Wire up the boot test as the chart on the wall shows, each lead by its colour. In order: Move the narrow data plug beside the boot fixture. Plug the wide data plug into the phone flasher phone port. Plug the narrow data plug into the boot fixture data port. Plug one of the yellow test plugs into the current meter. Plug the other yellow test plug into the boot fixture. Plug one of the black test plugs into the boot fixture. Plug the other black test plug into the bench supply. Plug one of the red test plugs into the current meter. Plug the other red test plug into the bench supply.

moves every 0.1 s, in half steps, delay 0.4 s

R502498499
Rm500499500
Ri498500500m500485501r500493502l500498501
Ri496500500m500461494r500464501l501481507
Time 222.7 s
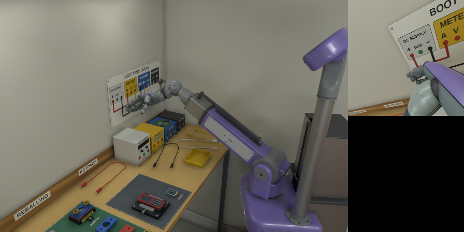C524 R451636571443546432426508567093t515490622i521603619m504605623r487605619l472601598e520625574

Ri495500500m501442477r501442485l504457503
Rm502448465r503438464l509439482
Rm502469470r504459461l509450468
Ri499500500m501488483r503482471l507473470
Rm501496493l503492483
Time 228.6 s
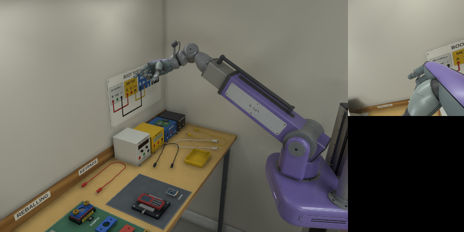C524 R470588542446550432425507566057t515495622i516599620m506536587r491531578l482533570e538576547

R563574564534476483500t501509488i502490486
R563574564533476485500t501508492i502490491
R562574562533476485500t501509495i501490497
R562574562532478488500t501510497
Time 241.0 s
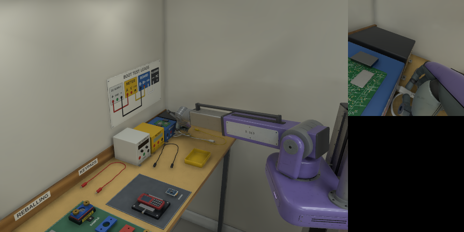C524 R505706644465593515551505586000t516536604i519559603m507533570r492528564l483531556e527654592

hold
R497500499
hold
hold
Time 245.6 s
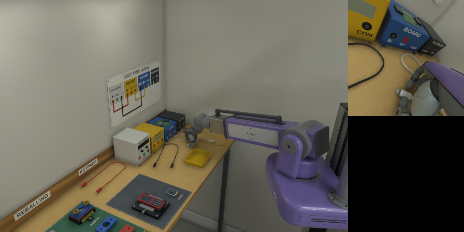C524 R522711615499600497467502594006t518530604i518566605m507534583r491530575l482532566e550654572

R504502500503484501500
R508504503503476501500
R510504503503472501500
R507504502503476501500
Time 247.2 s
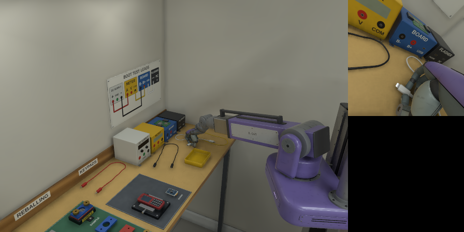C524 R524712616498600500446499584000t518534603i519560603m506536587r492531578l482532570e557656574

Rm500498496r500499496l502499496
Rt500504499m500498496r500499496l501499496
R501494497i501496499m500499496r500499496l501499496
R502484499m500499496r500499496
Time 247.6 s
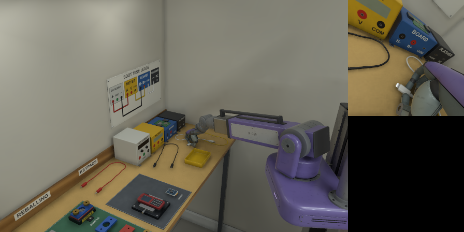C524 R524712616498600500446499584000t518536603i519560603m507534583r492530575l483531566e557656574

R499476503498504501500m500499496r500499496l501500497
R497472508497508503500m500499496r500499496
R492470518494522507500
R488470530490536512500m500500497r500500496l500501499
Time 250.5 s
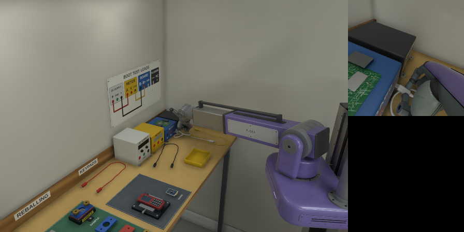C524 R506706644460591506549516586000t518536603i519560604m507532570r492528564l483531557e531652596

R496498500
hold
hold
hold
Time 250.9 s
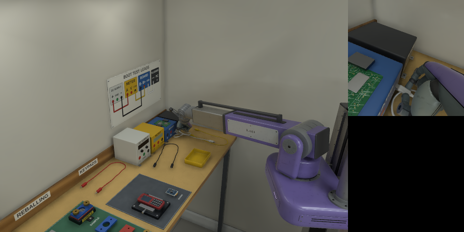C524 R506706644460591506549516586000t518536603i519560604m507532570r492528564l483531557e530652596

R500496500494500490500
R500492500487500482500
R498490501482500477500
R497492499482500475500
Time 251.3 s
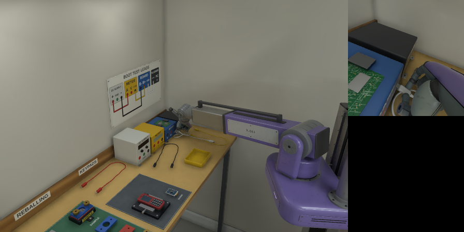C524 R505706644460591506549516586000t518536603i519560604m507532570r492528564l483531557e530652596

R497492499484498474500
R498492501484498476500
R498494501489498483500
Ri500495497
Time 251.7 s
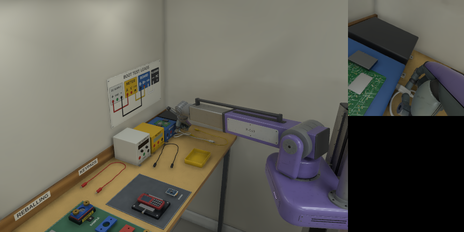C524 R506705644472596497551518584000t518536603i519560604m507532570r492528564l483531557e523648601

R500498500497500499500
R500498500
hold
Rt501504499i501494497m500500501
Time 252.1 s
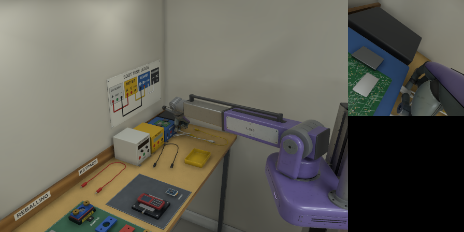C524 R506704643485598488553518583000t518536603i519560604m507532570r492528564l483531557e518646605

R497500499t502508496i502490494m500500502r499501499l500500502
R496500500t502510495i503489493m500500501l500500501
R496502501t502511494i503488492
R494502502t502512494i501488493r500500498
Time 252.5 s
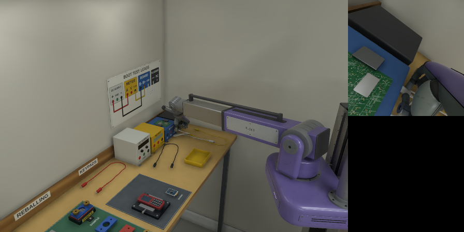C524 R506704643485598487553519583000t518536603i519559604m507532570r492528564l483531557e518646605

Rm500500499
Ri502490494l501500500
hold
hold
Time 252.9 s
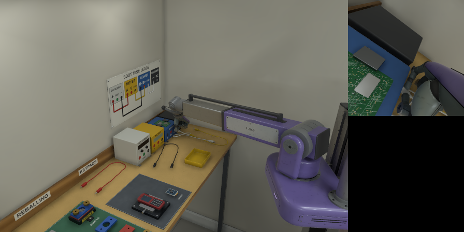C524 R506704644485598487553519583000t517537604i521557602m507532571r492529565l483531557e517646606

hold
R496502500t503515489i502489493
R494502500t505521484i504484489m500500501l501500501
R490502502t505522483i504483488
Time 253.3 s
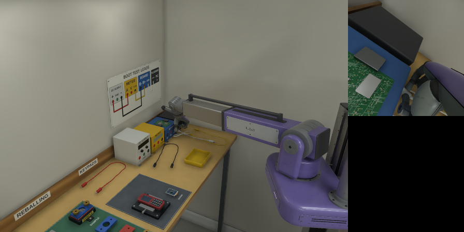C524 R506704644485598488553519583000t517537605i519557602m507532570r492529564l483531556e517646605

R489502504
R488504502m500500499
R488504502
R486504503
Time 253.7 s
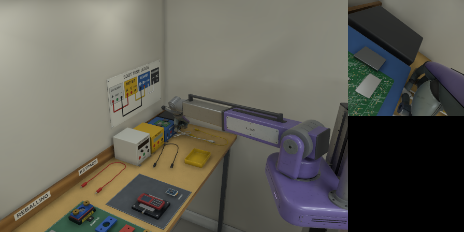C524 R506704644485598488553519583000t517537605i520557602m507532570r492529564l483531556e517646606

R485504506
Rt505521484i505482486
R486504503t504516489i503486490
R492500501503500497500t502506497i501495497r500500499l500500501
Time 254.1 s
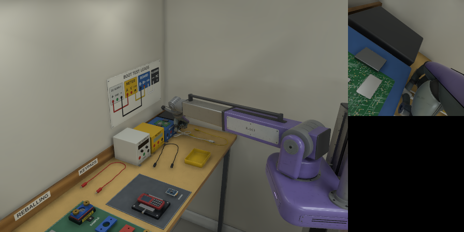C524 R505704644484598488553519583000t516537605i519557603m507532570r492529564l483531556e517647606

R497498499t501499500i500501500r500499500l499500500
R497498499503498497500r499500500l501500500
Rt501498500r500501500l501500500
Ri500501500r500501500l501500500
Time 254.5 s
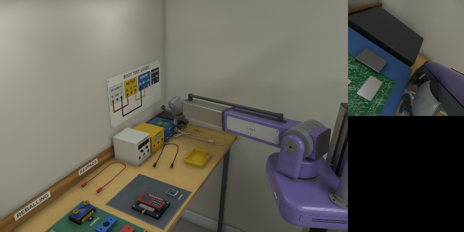C524 R505704644484598488553519583000t514538604i519557603m507532570r492529564l483531556e517647606

Rt501496501i500502500
Rt501493500i499506501m500500504r500500503l500500504
Rt502494499m500501508r499501507l500500508
Rt501497499i499504501m500502509r499500506l500500506
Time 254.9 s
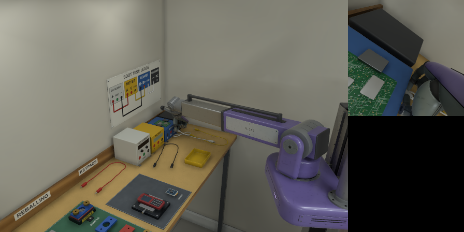C524 R504704644486598490553516583000t515536605i519559604m507532570r492529564l483531556e516647605

R504498499t501500499m499502509l500501509
R507500495508500505500t501501500m499500507r500501503
R512502493520502512500m499501506r500501503l500501505
R519504488531502518500m500501504r500501503l500502505
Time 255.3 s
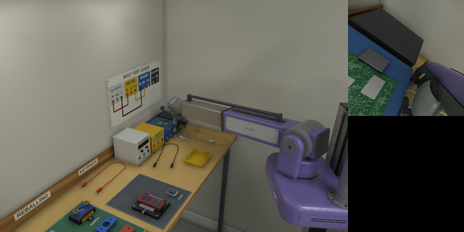C524 R505704644486598490553516583004t516529604i518564604m507533575r492530569l483530561e516647605

R522506490536500522500r499501503l500501502
R519504488531498520500m500501502l500501502
R515502490525498516500m500501502l500501502
R509500495514500509500m500501502r500500501
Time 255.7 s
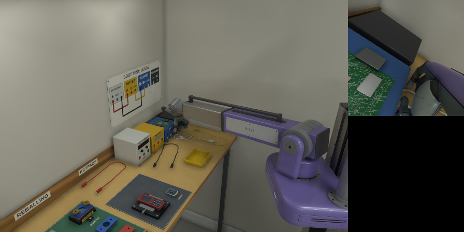C524 R506704644481598498553512584005t517530604i518565605m506534583r492531575l482531567e521649598

Rm500501501
Rm500501501
hold
R502496499t500498500i500502500
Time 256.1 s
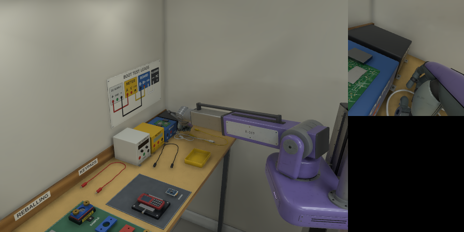C524 R509705643468593518551500586005t517530604i518565605m506535586r491532578l482532570e530655589

R506480498499500498500
R513464495498498494500
R532460490493496488500
R549466483488496481500
R550474485490496480500
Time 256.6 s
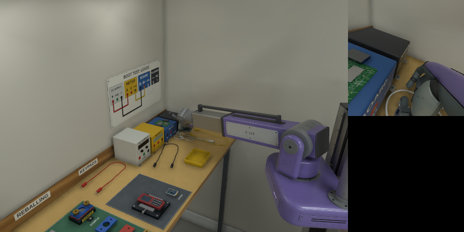C524 R509705643468593519551500586007t517530604i518566605m506536587r491531578l481533570e530654589

R538482488492496486500
R521490492495498491500
hold
hold
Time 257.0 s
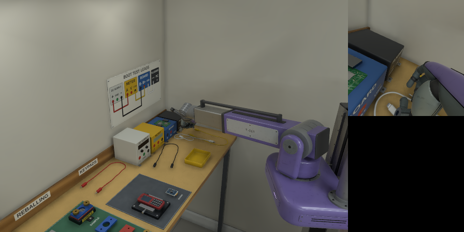C524 R517698640477596513549500587008t518528604i518567605m506536587r491531578l481533570e534646588

hold
R503496497500490500500
R505492492500476500500
R509492486500460500500
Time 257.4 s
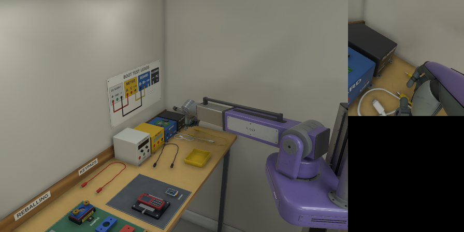C524 R521696639482598510548500588008t518528604i518567605m506536587r491531578l481533570e535644588

R514496482500448500500t500501500i500499500
R517500483499440498500
R517502483499438498500
R515502483499436498500
